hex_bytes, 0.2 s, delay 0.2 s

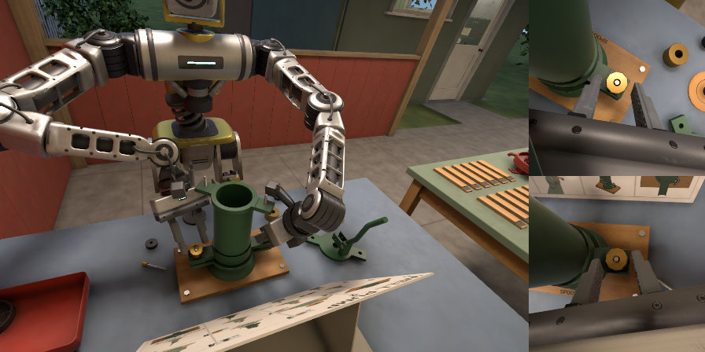R -107 477 383, 35 82 -45, -78 0 -62, 40. L 60 477 426, -37 82 44, 76 0 65, 40. Base. Camera 570, 6 58 81, 99 -11 0

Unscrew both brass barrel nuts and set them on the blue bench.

7FA802817800800800A3C7FA7F7813800800800A20800800800
